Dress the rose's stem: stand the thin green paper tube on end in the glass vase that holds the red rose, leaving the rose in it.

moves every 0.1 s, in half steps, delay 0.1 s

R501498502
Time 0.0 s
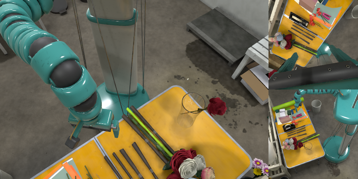C558 R469658312500600500401500516110e432601352

R508502501500502494500
R521506497501504486500
R529508491501506476500
R531506484501506470496
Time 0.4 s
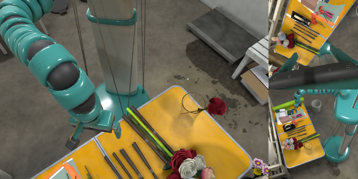C558 R472659312507600501402507518110e431602351

R530504477501502465500
R531502471502500462494
R528500468500498460500e461538478
R523494465499496462493
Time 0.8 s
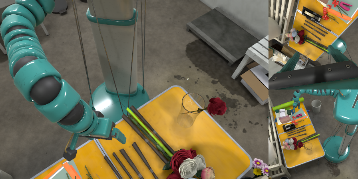C558 R478660306532595502407531520100e426611347

R517494467499492462500
R514496467498490460492
R510496468496490461500
R509500474497490463493e456518482
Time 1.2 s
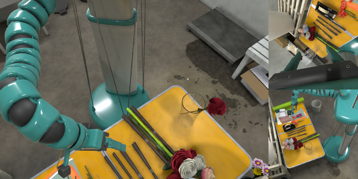C558 R481659299557582504418555514085e418620342

R506504479496488464500e453512485
R500506484494488465495e459530485
R499516496493486464500
R497524503493486464500
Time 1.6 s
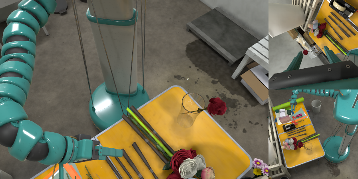C558 R481660294575565509434575506073e410626338

R496540520493484467500e475594505
R493550538493484470500e476600518
R490558550492486475500e485610531
R491560557492488481500e498614538
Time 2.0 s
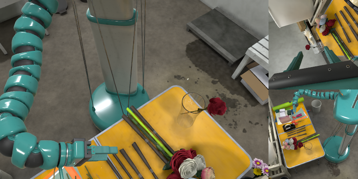C558 R479669299587547514453588495073e405645340

R495562562491488484500
R497566568492490488500
R496568569492492491500
R498554557
